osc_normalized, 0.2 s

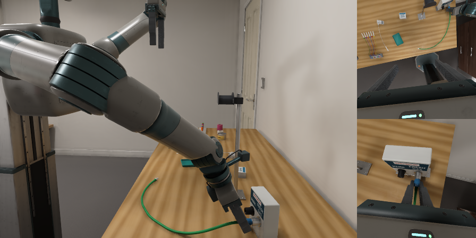R 739 -187 50, 43 22 -88, 21 -97 -14, 17. L 398 194 591, 0 0 -100, 0 -100 0, 128. Camera 658 -856 474, -16 97 -18, 99 16 0

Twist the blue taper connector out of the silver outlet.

[0.000, -0.005, 0.003, -0.210, -0.043, 0.000, 1.00, -0.001, 0.002, 0.000, 0.000, 0.000, 0.000, -1.00]
